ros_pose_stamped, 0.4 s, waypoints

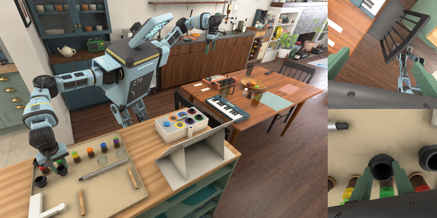R 231 -734 65, 1 0 -100, -25 -97 0, 35. L 425 440 389, 0 0 -100, 0 -100 0, 110. Base. Camera 899 -831 756, -47 66 -58, 81 59 1
right_pose: {position: {x: 0.2314, y: -0.7340, z: 0.0654}, orientation: {x: 0.992, y: -0.125, z: 0.003, w: 0.000}}
right_gripper: {position: 0.0346}
left_pose: {position: {x: 0.4250, y: 0.4395, z: 0.3888}, orientation: {x: 1.000, y: 0.000, z: -0.001, w: 0.001}}
left_gripper: {position: 0.1100}
base: {forward: 0.0000, left: 0.0000, turn_left: 0.000}

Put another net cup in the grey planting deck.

right_pose: {position: {x: 0.2422, y: -0.7056, z: 0.1387}, orientation: {x: 0.992, y: -0.125, z: 0.003, w: 0.000}}
right_gripper: {position: 0.0007}
left_pose: {position: {x: 0.4248, y: 0.4396, z: 0.3888}, orientation: {x: 1.000, y: 0.000, z: 0.000, w: 0.001}}
base: {forward: -0.0001, left: -0.0002, turn_left: 0.000}
